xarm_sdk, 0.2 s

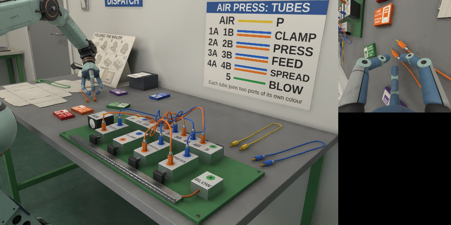R 502 13 30, -45 -57 -69, 42 55 -72, 26, tips 0 -21 147, 18 11 147, -18 11 147. Base. Camera -435 -1025 406, 79 51 -34, 54 -84 0
arm.set_servo_cartesian([502.2, 12.6, 30.4, -133.7, -0.2, 142.0])
arm.set_gripper_position(156)
arm.move_thumb(0.0, -20.9, 146.9)
arm.move_index(18.3, 10.8, 146.6)
arm.move_middle(-18.1, 10.8, 146.6)
base.move(0.0, 0.0, 0.0)

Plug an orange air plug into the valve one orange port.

arm.set_servo_cartesian([493.6, 0.2, 19.4, -133.8, -0.2, 140.8])
arm.set_gripper_position(158)
arm.move_index(18.6, 10.8, 146.7)
arm.move_middle(-18.2, 10.8, 146.6)
base.move(-0.1, -0.1, 0.0)
